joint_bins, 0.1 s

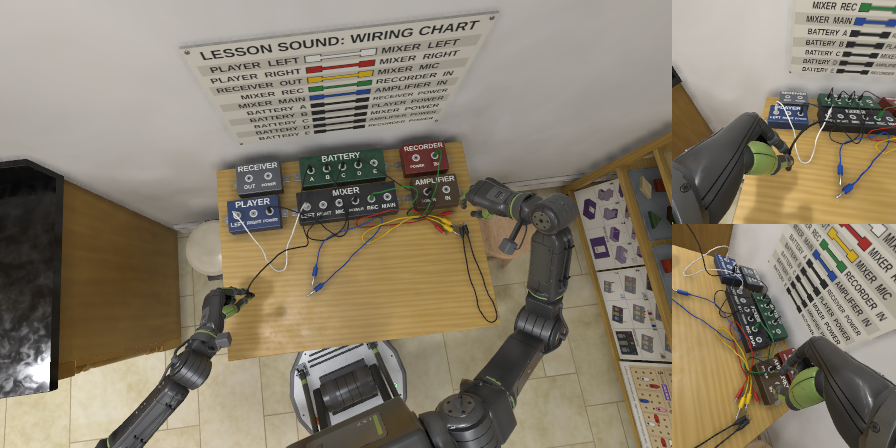R joints 20 59 21 96 76 -98 -23, 425 -478 1074, 0 2 -100, 91 42 1, 6, tips 15 32 124, 16 62 125, 6 44 74, -10 40 66, -22 39 60. L joints 62 64 -74 129 45 -48 93, 446 122 1011, 5 -61 -79, -100 -8 0, 0, tips 14 -40 126, 16 -54 126, 6 -45 65, -10 -42 58, -22 -41 52. Torso joints 467. Base. Camera 337 -85 1965, 20 -8 -98, -38 -92 0

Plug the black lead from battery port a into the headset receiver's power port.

128 128 127 128 128 128 128 15 128 128 128 128 128 128 128 128 128 128 128 128 128 128 128 128 128 128 128 128 128 128 1 128 128 128 128 128 128 128 128 128 128 128 128 128 128 128 128 137 129 121
